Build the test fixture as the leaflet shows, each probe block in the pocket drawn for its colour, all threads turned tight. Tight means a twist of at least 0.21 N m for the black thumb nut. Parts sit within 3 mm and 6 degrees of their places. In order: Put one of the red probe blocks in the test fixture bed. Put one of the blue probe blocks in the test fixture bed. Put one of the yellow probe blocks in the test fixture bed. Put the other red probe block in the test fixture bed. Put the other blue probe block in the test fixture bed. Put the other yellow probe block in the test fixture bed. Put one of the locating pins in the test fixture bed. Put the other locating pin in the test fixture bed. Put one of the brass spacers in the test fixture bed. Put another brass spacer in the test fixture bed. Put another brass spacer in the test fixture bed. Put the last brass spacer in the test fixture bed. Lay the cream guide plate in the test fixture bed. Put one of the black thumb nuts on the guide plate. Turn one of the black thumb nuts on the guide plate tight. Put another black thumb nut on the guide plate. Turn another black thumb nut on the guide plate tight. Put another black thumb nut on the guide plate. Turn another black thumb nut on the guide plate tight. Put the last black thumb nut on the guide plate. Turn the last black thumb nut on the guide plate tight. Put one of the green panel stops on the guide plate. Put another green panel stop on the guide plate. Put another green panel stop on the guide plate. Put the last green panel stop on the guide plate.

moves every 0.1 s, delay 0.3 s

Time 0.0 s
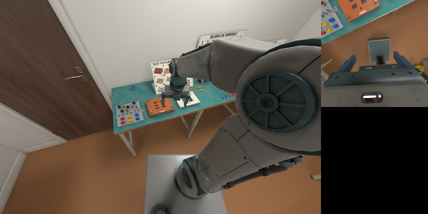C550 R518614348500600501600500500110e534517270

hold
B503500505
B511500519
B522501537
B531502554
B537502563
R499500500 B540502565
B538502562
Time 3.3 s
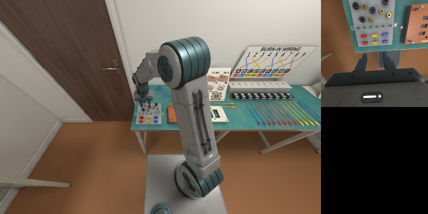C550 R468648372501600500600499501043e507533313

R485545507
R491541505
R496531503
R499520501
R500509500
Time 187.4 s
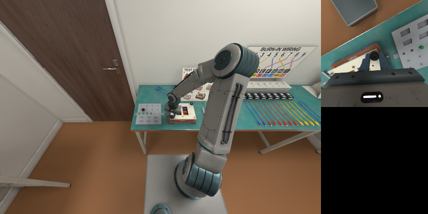C550 R520671367501600501417500555025e551540327

R500500500500555501500
R500500500501555501500
R500500500501556500500
R500500500500556500500
R500500500500556500500
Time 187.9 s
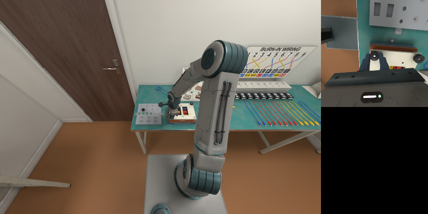C550 R520671367500600501515499599025e540538326

R500500500500556500500
R500500500500556500500
R500500500501555500500
R500500500501555500500
R500500500500556500500
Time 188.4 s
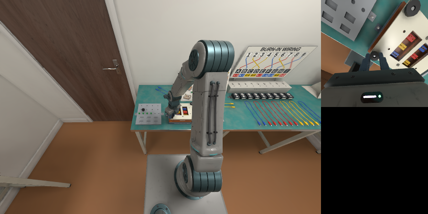C550 R520671367500600500588500547025e530536324

R500500500500556500500
R500500500500556500500
R500500500500556501500
R500500500501555500500
R500500500501555500500
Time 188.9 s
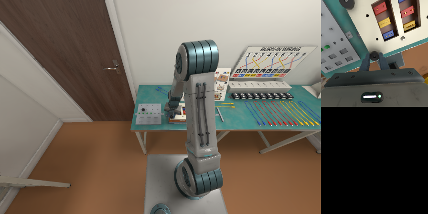C550 R520671367500600501580500439025e520536323

R500500500500556501500
R500500500500556501500
R500500500501556500500
R500500500501556500500
R500500500500555500500
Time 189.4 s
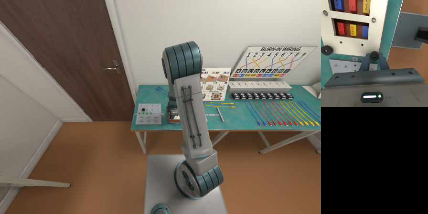C550 R520671367500600501489501401025e510538321

R500500500500555500500
R500500500500556500500
R500500500500554500500
R499500500500547500500
R499500500500536500511
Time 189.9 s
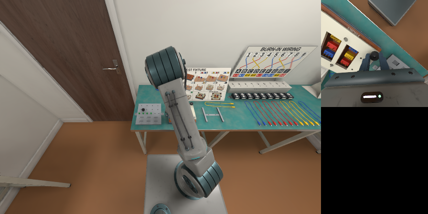C550 R520671367500600501409501458025e498541319

R499500500501520500500
R500501500500505500500
R501500500500487500500
R501500500500472500500
R501500499500458500500
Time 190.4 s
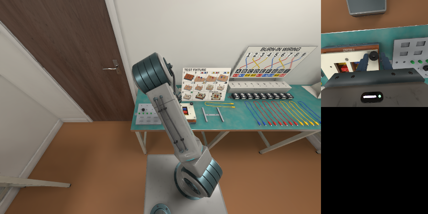C550 R520671367500600502400500500036e492544319

R500500500500449500500
R500500500500445500500
R500499500500444499500
R500500500500444499500
R500500500500444500500
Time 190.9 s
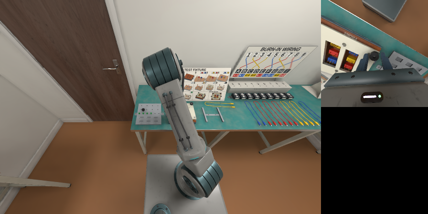C550 R520671367500600501428501431036e501540320

R501500500500444500500
R501499499500444500500
R500499500500444500500
R500500500499445500500
R500500500500445500500
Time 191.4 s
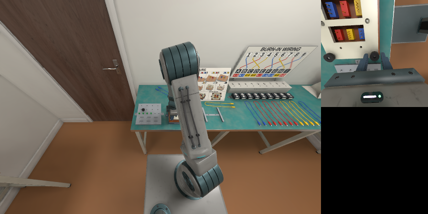C550 R520671367500600502523502403036e512537322

R500500500500444500500
R500500500500444500500
R500500500500445499500
R501500500500445499500
R500500499500444500500
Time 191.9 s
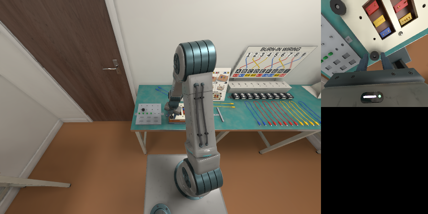C550 R520671367500600501598500480036e523536323

R501500500499444500500
R501500500499445500500
R500500500500445500500
R500500500500444500500
R500500499500444500500
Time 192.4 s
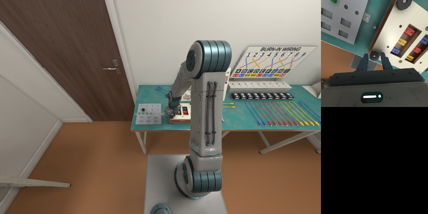C550 R520671367500600500567500574036e533537325

R500500500500445500500
R500500500500445500500
R500500500500444500500
R500500500500444499500
R500500500500444500500
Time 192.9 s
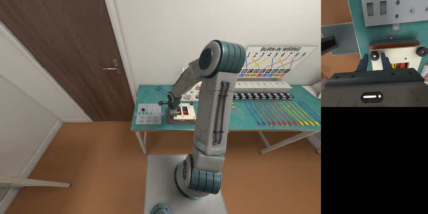C550 R520671367500600501481499598036e543538326

R500500500500445500500
R501500500500446500500
R500500500500453500500
R500500501500464500500
R500500500500480500500
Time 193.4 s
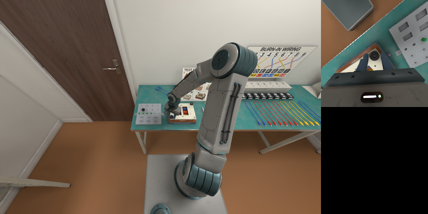C550 R520671367501600501406500535036e554542328

hold
hold
R500500500500500500479
hold
hold
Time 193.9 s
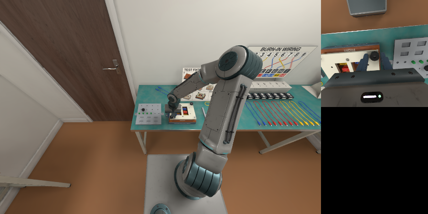C550 R520671367500600501400500501036e558543328

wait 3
R501500500500514500500
R501500500500529500500
R500500500500543500500
R500500500500552500500
R500500500500556500500
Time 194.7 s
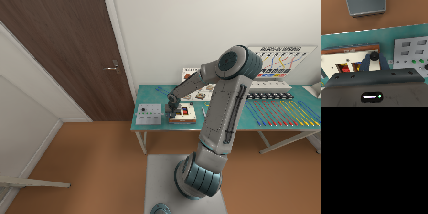C550 R520671367500600501401500514026e556542328

R500500500501556500500
R500500500501556500500
R500500500500556500500
R500500500500555500500
R500500500500555500500
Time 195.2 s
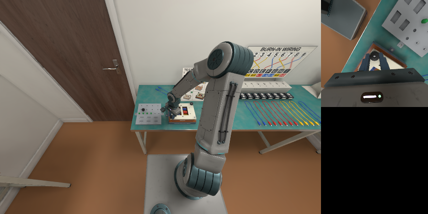C550 R520671367501600501465499593026e544539327

R500500500501556500500
R500500500501556500500
R500500500500556500500
R500500500500556500500
R500500500500555500500
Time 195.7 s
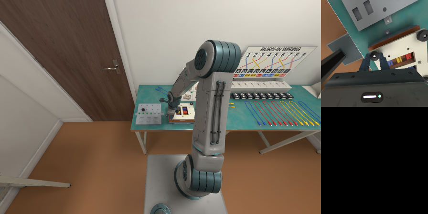C550 R520671367500600501562499578026e534537325

R500500500500555500500
R500500500500556500500
R500500500501556500500
R500500500501556500500
R500500500500556501500
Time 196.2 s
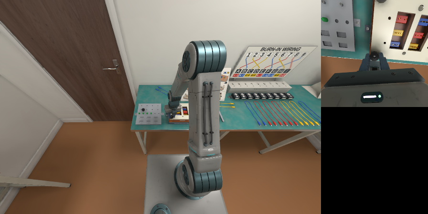C550 R520671367500600500599500487026e524536324

R499500500500555501500
R499500500501555500500
R500500500501556500500
R500500500501556501500
R500500500501556501500
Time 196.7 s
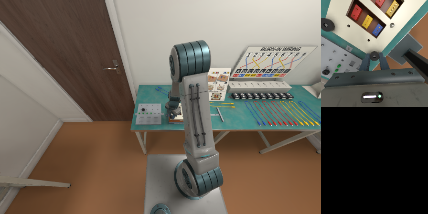C550 R520672367500600501549501413026e514537322

R499500500500555500500
R499500500500555500500
R499500500500556500500
R499500500500556500500
R499500500500554500500
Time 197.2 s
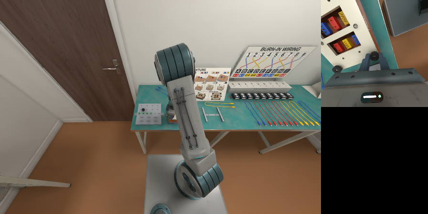C550 R520672367500600501450501413026e503540320

R499500500500546500500
R499500500500536500510
R499500500500521500500
R500501500500507500500
hold
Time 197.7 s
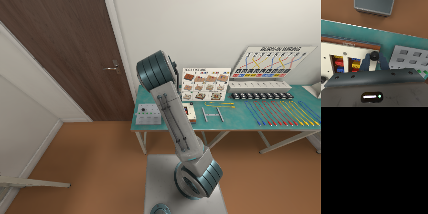C550 R520672367500600501400501495036e493544319

R501500500500497500500
R501500500500486500500
R501500500500472500500
R500500500500458500500
R500499499500449500500
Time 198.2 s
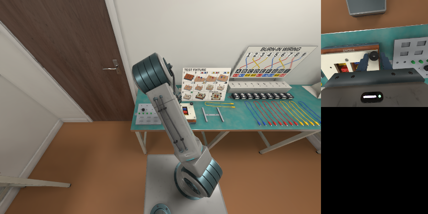C550 R520672367500600502400501493036e493544319

R500500499500445500500
R500500500500444500500
R500500500500444499500
R500499500500444500500
R500499500500444500500
